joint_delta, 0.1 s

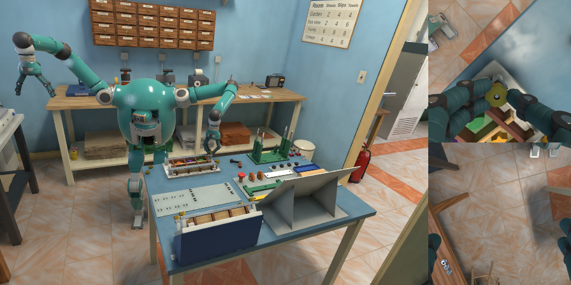R joints 29 144 -8 78 -38 101 85, 373 -481 407, 0 0 -100, 0 100 0, 126, tips 0 -75 146, 12 74 147, -12 74 147. L joints 79 113 -71 128 -82 68 92, 352 402 76, 1 -1 -100, 56 83 0, 15, tips 0 15 145, 12 -16 146, -12 -16 146. Torso joints 419. Base. Camera 1650 128 805, -87 19 -45, 17 98 9

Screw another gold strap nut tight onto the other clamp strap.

R499500501500500500500500 L489496513499499502213485t500484493i500512495m500514495 B500500500
